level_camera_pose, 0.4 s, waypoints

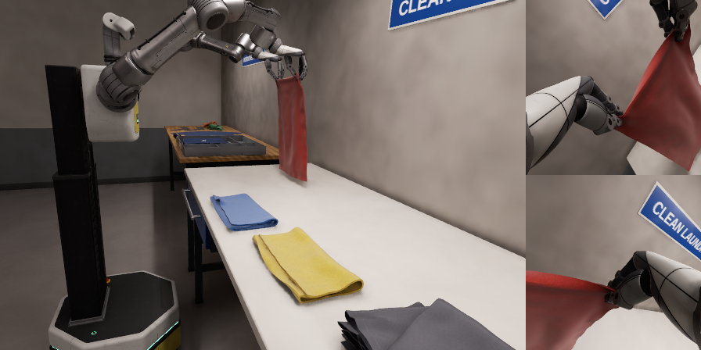R 155 -80 1413, 33 93 12, 94 -33 -3, 0, tips 17 40 135, 24 54 135, 6 54 136, -11 52 131. L 75 -81 1642, 34 93 12, -94 32 11, 0, tips 17 -41 134, 27 -55 136, 5 -53 137, -11 -51 131. Base. Camera 1227, 1 24 97, 100 -3 0
R539480603533593512594467497000t500500500i500500500m500500500r500500500 L519480660534593512406532511000t500500500i500500500m500500500r500500500 B500500500

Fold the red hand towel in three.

R528487600527596509596473498000t504534485i496482492m500491495 L508486657527596510404526511000t504470486i494519492m501511494r500499500
